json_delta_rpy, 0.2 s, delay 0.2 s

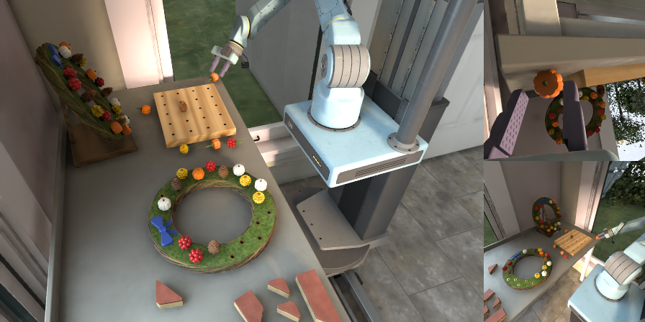R 310 -403 30, 64 37 -67, -50 87 0, 40. Base. Camera 644 758 724, -25 -68 -69, -94 34 0

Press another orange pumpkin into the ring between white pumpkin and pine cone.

{"arm": {"position": {"x": 4.2, "y": 1.0, "z": -3.4}}}
